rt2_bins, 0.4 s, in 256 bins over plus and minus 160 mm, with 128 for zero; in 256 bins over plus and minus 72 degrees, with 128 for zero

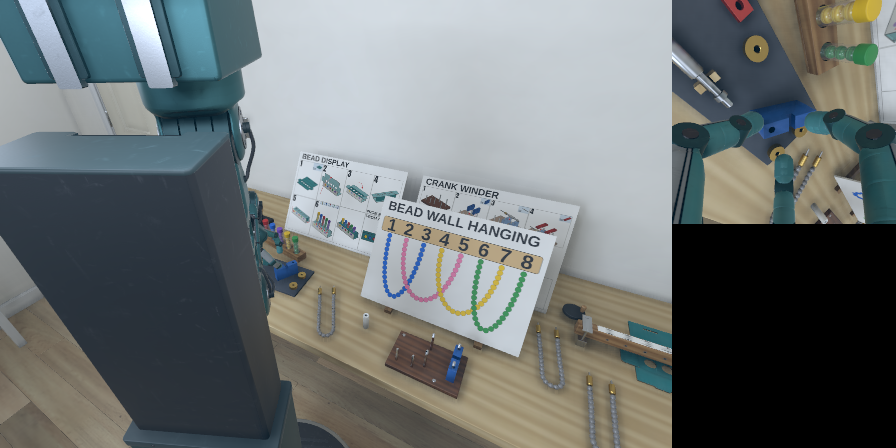R 392 40 85, 29 -41 -87, 2 -90 43, 43, tips 0 -30 153, 26 15 152, -26 15 153. Base. Camera -383 -235 738, 83 9 -56, 9 -100 -3

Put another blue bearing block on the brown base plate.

0 136 116 103 128 129 129 181 128 128 128 128 128 128 128 128 128 128 128 128
